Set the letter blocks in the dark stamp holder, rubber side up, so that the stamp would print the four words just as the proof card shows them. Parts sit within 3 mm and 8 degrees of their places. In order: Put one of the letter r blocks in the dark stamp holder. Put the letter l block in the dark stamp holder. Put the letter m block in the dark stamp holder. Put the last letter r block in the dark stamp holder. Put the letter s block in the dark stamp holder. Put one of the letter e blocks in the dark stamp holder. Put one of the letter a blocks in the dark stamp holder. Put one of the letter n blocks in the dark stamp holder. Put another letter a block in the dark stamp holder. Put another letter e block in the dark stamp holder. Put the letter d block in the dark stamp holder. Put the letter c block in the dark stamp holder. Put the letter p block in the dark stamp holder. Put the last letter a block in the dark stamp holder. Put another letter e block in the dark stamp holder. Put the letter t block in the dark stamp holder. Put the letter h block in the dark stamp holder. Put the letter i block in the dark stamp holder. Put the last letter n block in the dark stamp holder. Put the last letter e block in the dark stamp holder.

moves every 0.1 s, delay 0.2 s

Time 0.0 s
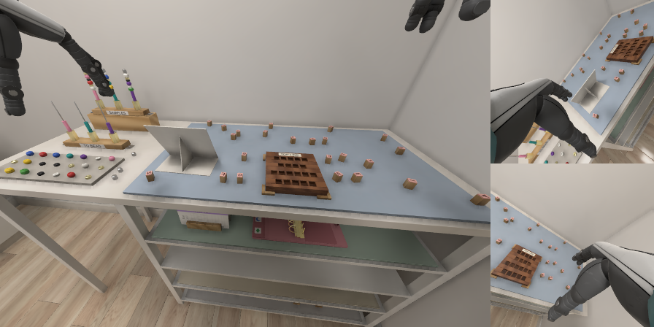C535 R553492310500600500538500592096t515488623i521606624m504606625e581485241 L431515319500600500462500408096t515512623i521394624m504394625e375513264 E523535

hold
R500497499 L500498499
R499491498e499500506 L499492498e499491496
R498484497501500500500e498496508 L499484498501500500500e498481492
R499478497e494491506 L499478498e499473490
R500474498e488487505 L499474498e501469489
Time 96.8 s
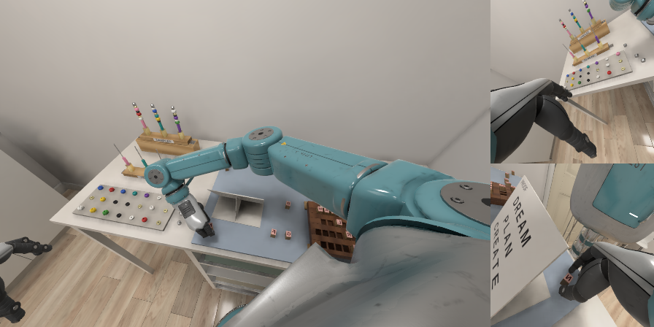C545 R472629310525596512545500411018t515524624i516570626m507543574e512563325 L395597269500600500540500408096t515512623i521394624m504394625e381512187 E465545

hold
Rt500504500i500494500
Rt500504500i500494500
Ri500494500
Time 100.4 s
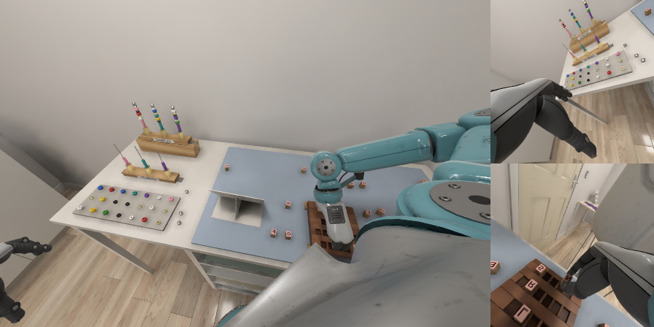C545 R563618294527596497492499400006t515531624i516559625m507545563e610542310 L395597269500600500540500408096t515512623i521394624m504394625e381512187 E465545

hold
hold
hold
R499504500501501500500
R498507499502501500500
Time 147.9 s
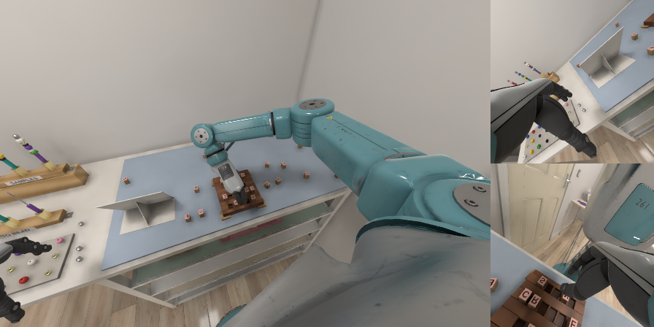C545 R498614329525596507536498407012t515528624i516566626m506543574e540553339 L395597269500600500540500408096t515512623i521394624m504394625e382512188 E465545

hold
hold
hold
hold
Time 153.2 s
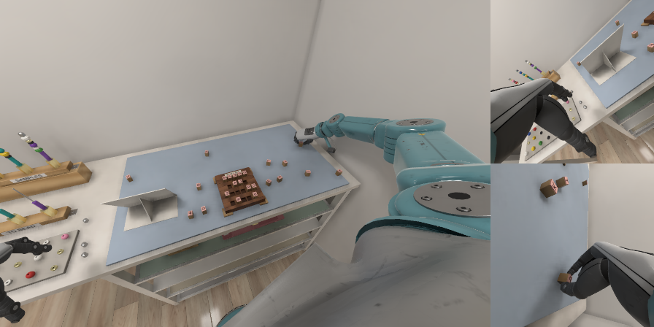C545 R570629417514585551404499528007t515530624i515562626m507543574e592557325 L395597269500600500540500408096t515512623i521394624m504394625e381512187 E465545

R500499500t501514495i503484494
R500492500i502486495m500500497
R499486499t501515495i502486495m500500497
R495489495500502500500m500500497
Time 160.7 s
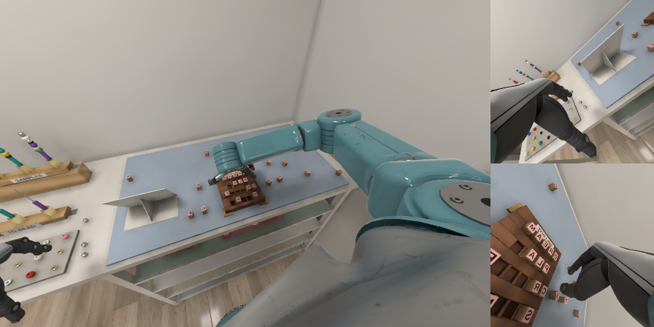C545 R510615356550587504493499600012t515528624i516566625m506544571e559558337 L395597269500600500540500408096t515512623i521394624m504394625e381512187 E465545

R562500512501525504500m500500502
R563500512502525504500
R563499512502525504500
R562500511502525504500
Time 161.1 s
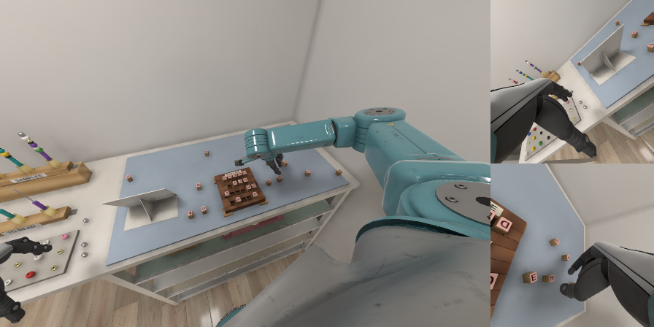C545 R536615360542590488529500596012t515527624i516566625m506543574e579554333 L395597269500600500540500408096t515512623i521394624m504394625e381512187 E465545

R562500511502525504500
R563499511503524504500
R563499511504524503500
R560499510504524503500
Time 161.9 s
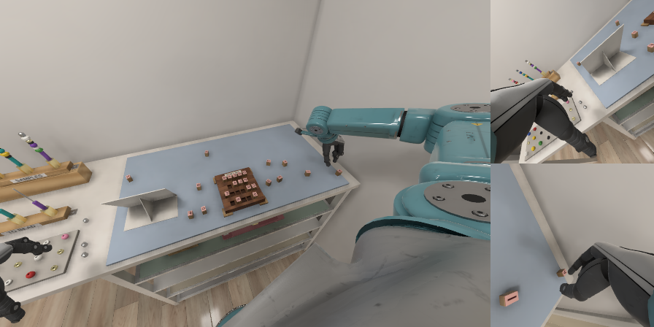C545 R588615370515595474586500551012t515527624i516566625m506543574e604544317 L395597269500600500540500408096t515512623i521394624m504394625e381512187 E465545

R513506502501505500500
R506505501
R501504501
hold
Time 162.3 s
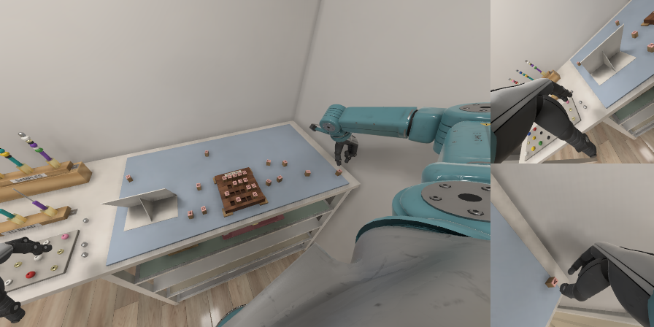C545 R599617371510596474593500538012t515527624i516566625m506543574e606544315 L395597269500600500540500408096t515512623i521394624m504394625e381512187 E465545

hold
hold
hold
R499508500501501500500t500498500i500502500
R499516500
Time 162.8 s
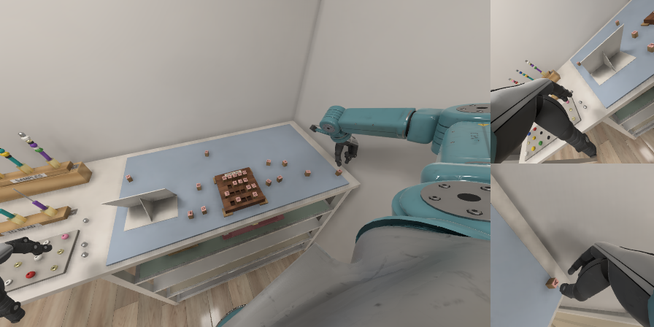C545 R599618371510596474593500538012t515527624i516566625m506543574e605544316 L395597269500600500540500408096t515512623i521394624m504394625e381512187 E465545

R500519499
R500520497
R501517496i499501500
R501512497
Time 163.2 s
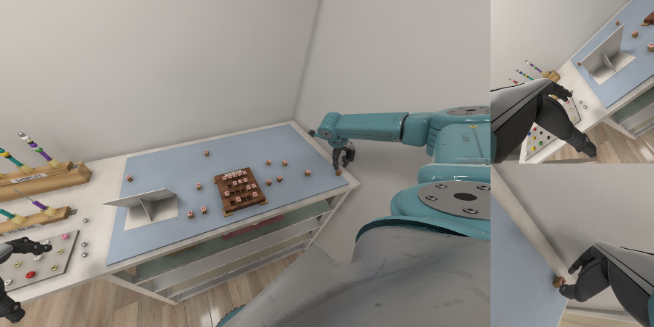C545 R599624371510596475593500537015t515525624i516568625m506544574e604546317 L395597269500600500540500408096t515512623i521394624m504394625e381512187 E465545

R501506499
R500502499
hold
hold
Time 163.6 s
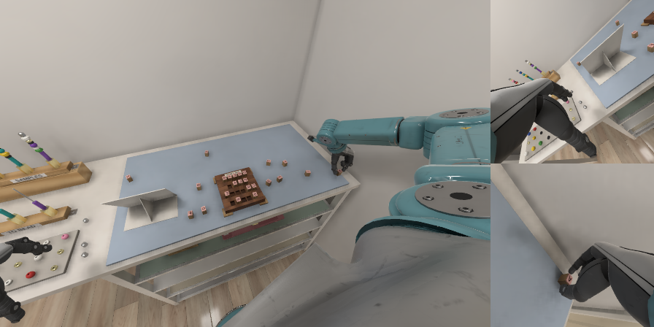C545 R599629370510596475593500537015t515525624i515568625m506544574e603547317 L395597269500600500540500408096t515512623i521394624m504394625e381512187 E465545

Rt500502500i500497500
Rt500504500i500495500
hold
Rt500503500i500495500
Rt500503500i501495500
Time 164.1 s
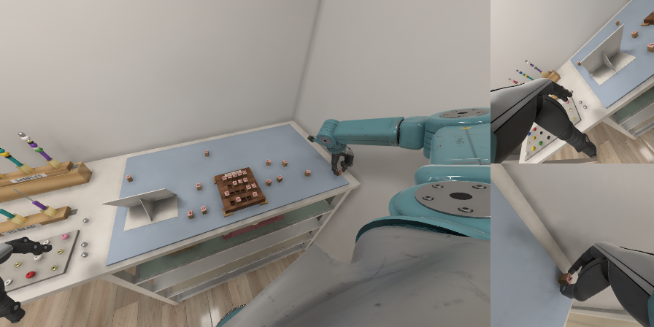C545 R599629370510596475593500537011t515528624i515565625m506544574e604547317 L395597269500600500540500408096t515512623i521394624m504394625e381512187 E465545

Ri501495500
Rt500503500i501495500
Rt500504499i500495498m500500499
Rt501510497i501490496m500500497
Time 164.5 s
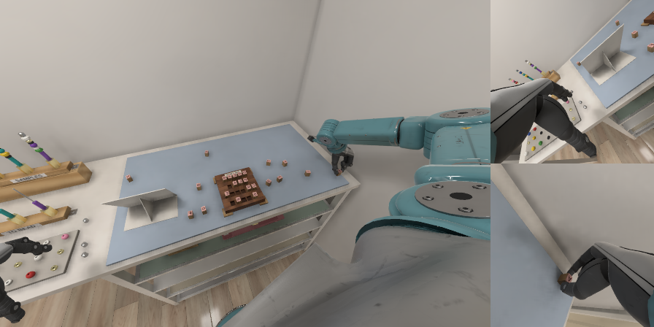C545 R599629370510596475593500537007t515530624i516561626m506544574e604547317 L395597269500600500540500408096t515512623i521394624m504394625e381512187 E465545

Rt501515495i502486494
R500499500m500500497
R500492500i502486495m500500497
R499486500t501514496m500500497
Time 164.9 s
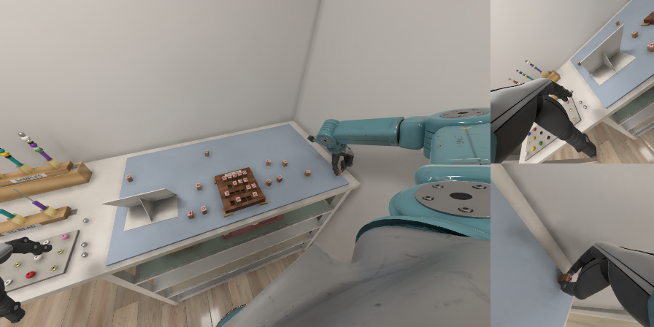C545 R599629370510596475593500537005t515531624i516559625m506544572e604547317 L395597269500600500540500408096t515512623i521394624m504394625e381512187 E465545

R495489501500495500500m500500497
R490496501500489500500
R484499501500482500500m500500497
R477498500500475500500
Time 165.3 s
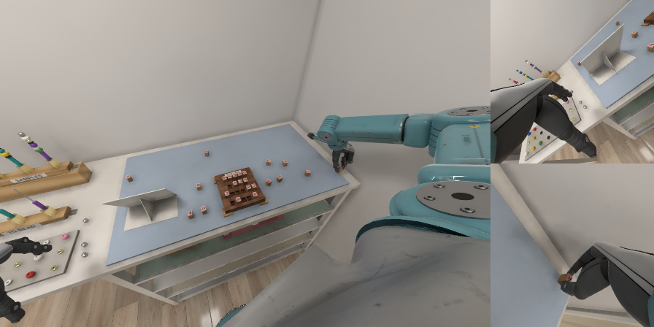C545 R598625370512596475591500542005t515531624i516559625m507544568e605546316 L395597269500600500540500408096t515512623i521394624m504394625e381512187 E465545

R472494499500469500500m500500497
R470491499500466500500
R469490498500465500500m500501497
R469491498500465500500
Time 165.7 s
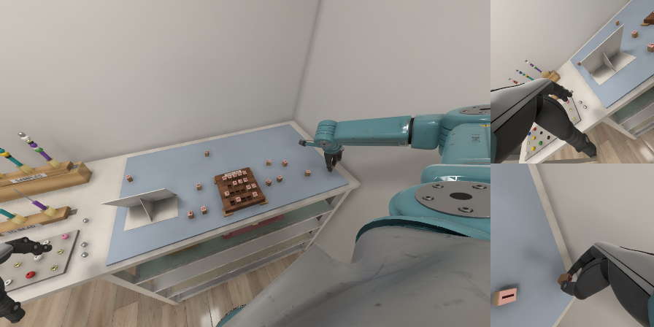C545 R588623370521596482567499574005t515531624i516559625m507544565e607544314 L395597269500600500540500408096t515512623i521394624m504394625e381512187 E465545

R470494497500465500500
R470498497500465501500
R471500496499464501500e507497491 Le500500500
R471501495499464500500
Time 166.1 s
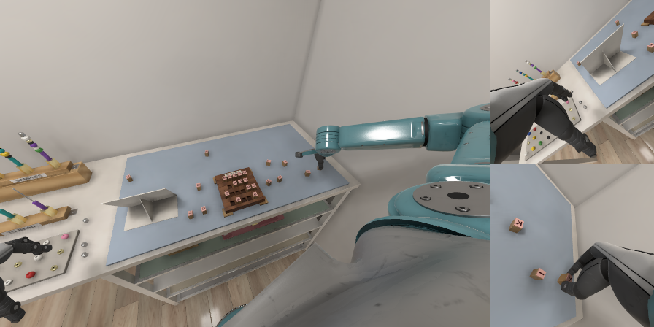C545 R575620370528596495520499598006t515531624i516559625m507545563e610540310 L395597269500600500540500408096t515512623i521394624m504394625e381512187 E465545

R471500496500465501500
R472501495500465501500
R472500494500465500500
R473500494500465500500
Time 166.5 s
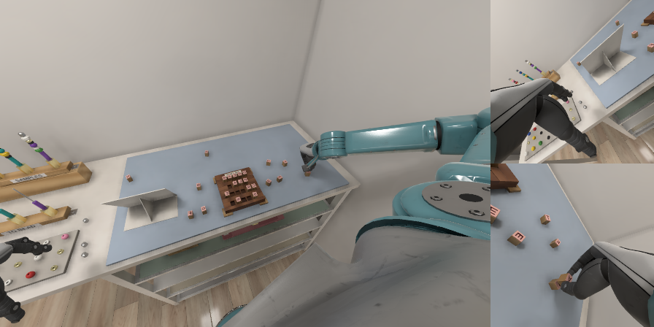C545 R562620368526596509467500594006t515531624i516559625m507545563e612539307 L395597269500600500540500408096t515512623i521394624m504394625e381512187 E465545

R473500494500465501500
R474500493499465500500
R475500493499466500500t502515495
R476500494500467500500
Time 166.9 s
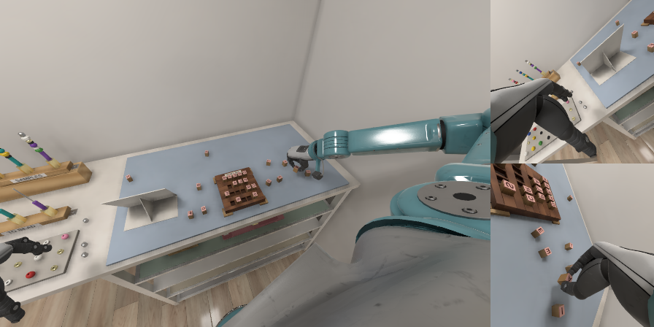C545 R550620366518596521424500565006t515531624i516559625m507545563e613537306 L395597269500600500540500408096t515512623i521394624m504394625e381512187 E465545

R478500494501469500500
R478500493500470500500
R478500492500469500500
R476499492500466500500
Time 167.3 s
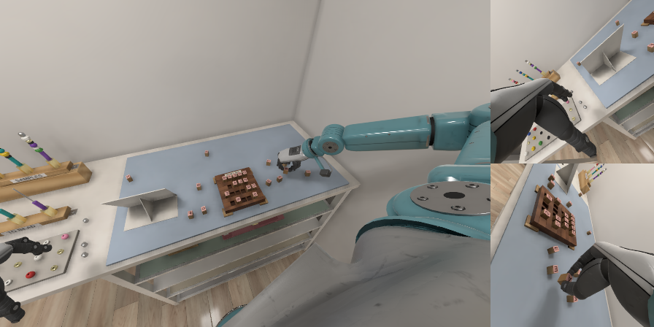C545 R539620363507596527402501522005t515532624i516559625m507545563e611539309 L395597269500600500540500408096t515512623i521394624m504394625e381512187 E465545

R474497491500464500500
R473493490499464500500
R474492490500464500500
R475495490500464500500e475515521
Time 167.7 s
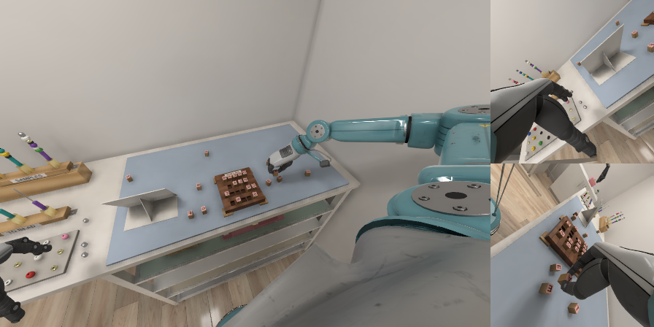C545 R528619360493596527404501472005t515532624i516559625m507545563e606544315 L395597269500600500540500408096t515512623i521394624m504394625e381512187 E465545

R475498490500464500500e471514522
R475499490500464500500
R475501488500465500500
R475501488500465500500
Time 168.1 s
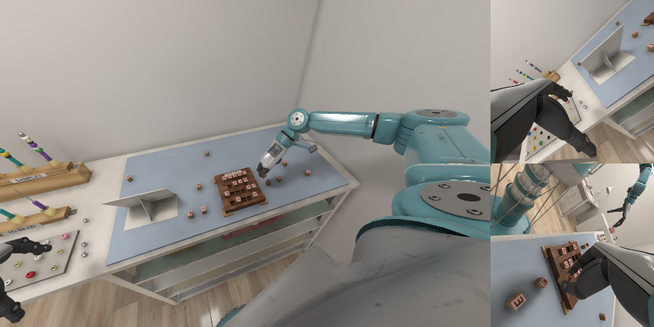C545 R516617355480596519432500426005t515532624i516559625m507545563e596551324 L395597269500600500540500408096t515512623i521394624m504394625e381512187 E465545

R475500488500465499500
R475500488500465499500
R476500488500466499500e455504514
R478500488500468499500e458501511
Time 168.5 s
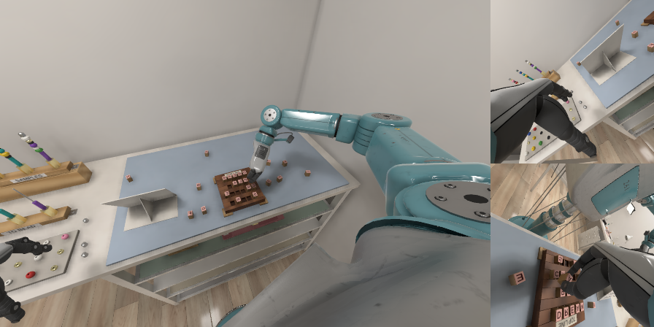C545 R505617349473596506479500402005t515532624i516559625m507545563e579557332 L395597269499600500540500408096t515512623i521394624m504394625e381512187 E465545

R482500490500473500500
R486501492500480500500
R490502494500486499500
R494504496500492500500
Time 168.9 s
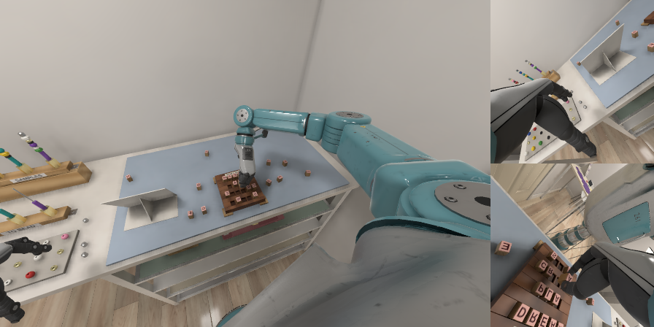C545 R496617344473596494524500403005t515532624i516559625m507545563e561559337 L395597268500600500540500408096t515512623i521394624m504394625e381512187 E465545

R497504499500496500500
R500504500
hold
hold
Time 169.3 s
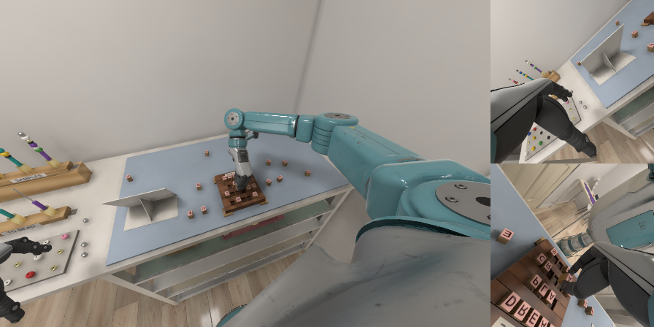C545 R494618342475596490535500406005t515532624i516559625m507545563e555560337 L395597268500600500540500408096t515512623i521394624m504394625e381512187 E465545

R500500500
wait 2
R499504499
R499507498500500499500
R499508498
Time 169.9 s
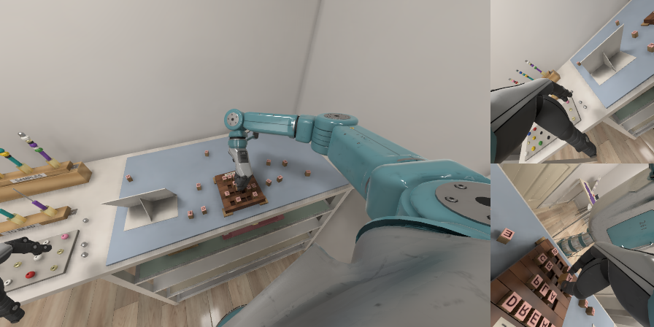C545 R494619342475596491534500406005t515532624i516559625m507545563e555560337 L395597268500600500540500408096t515512623i521394624m504394625e381512187 E465545

R500508499
R500508499
R500507499
R500507500
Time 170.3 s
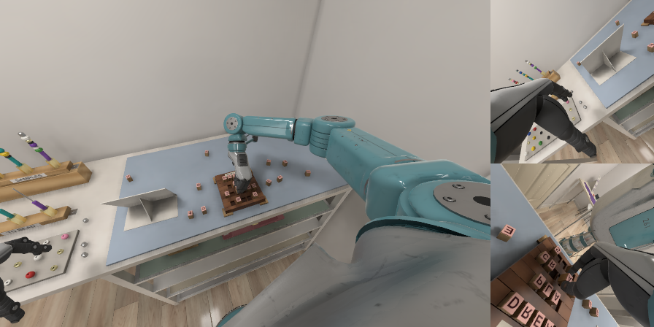C545 R494622342476597491534500406005t515532624i516559625m507545563e554561337 L395597268500600500540500408096t515512623i521394624m504394625e381512187 E465545

R500506501
R500504500
hold
R500500500
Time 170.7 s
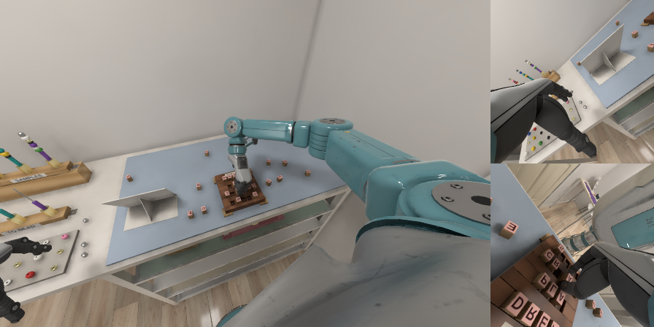C545 R494625342476597491534500406005t515532624i516559625m507545563e553563336 L395597268500600500540500408096t515512623i521394624m504394625e381512187 E465545

hold
Rt502511497i502489497
Rt501504499i501496499
Rt500499500i500501500
Rt500499500
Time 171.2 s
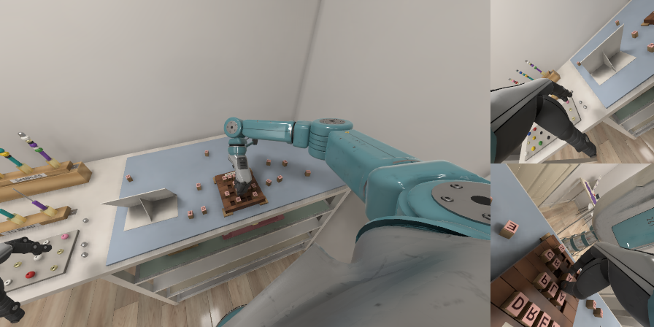C545 R494625342476597491534500406005t516532624i516560625m507545563e553563336 L395597268500600500540500408096t515512623i521394624m504394625e381512187 E465545

Rt500498500i500501500
Rt500498500i500502500
Rt500497500
Rt500498500
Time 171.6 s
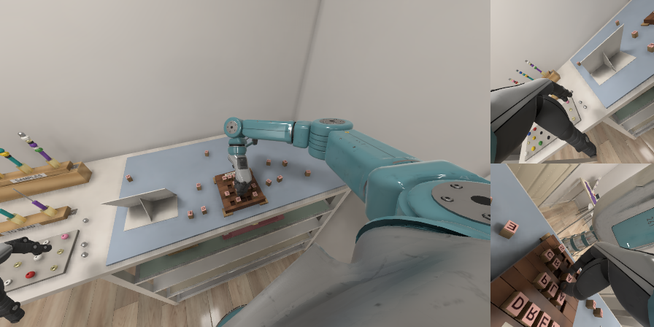C545 R494625342476597491534500406009t516530624i516562626m507545563e553563336 L395597268500600500540500408096t515512623i521394624m504394625e381512187 E465545

Rt500499500i500503500m500499505
hold
R500499500
R500493500t500500501
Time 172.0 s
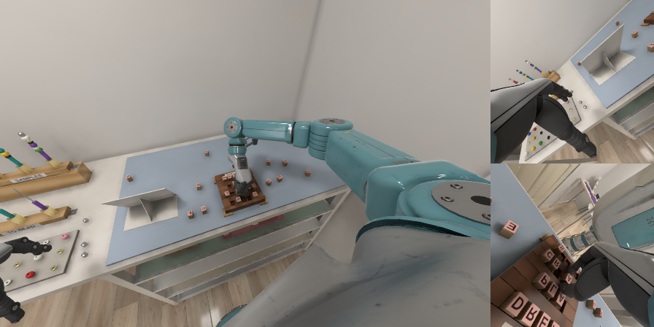C545 R494625342476597491534500406011t516528624i516565626m507544565e553563336 L395597268500600500540500408096t515512623i521394624m504394625e381512187 E465545

R501484501500501500500m500500502
R506477503500506499500
R512474506500512497500m499501503e520485502
R522483510500521496500t500499500m500500502e530487499
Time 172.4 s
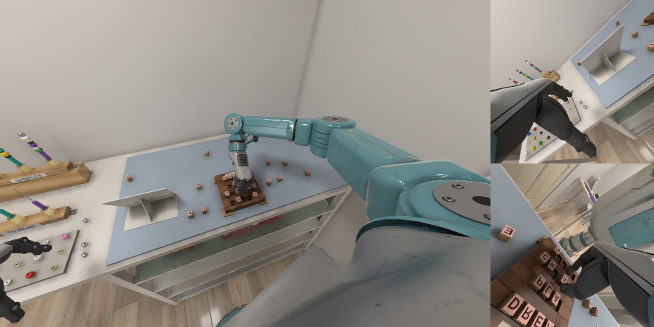C545 R494621342476597491533500406012t515528625i516566626m507544568e554562336 L395597268500600500540500408096t515512623i521394624m504394625e381512187 E465545

R530494514500530494500m500500502e539491495
R537499518500536493500m500500502
R540500520499539492500m500500502
R541500521498541492500i499500500m500500502
